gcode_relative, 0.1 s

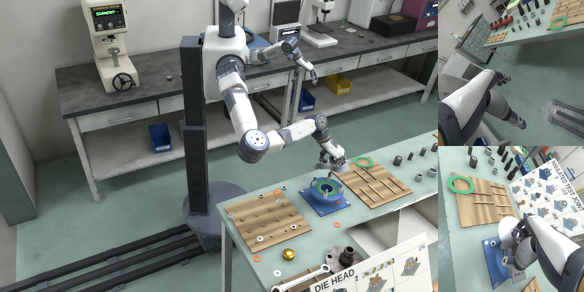R 504 -372 935, -6 -3 -100, 94 -34 -5, 17, tips 17 24 107, 18 68 108, 7 44 71, -10 41 63, -21 39 57. L 477 244 1015, 0 0 -100, -97 26 0, 96, tips 15 12 123, 21 -106 124, 4 -106 125, -13 -107 122, -28 -104 102. Base. Camera 72 -1501 1906, -3 79 -61, 100 3 -1

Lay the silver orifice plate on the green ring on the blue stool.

T1 G91 G1 X-1.4 Y-3.0 Z0.1 A-0.4 B-0.2 C-4.2 S2.1
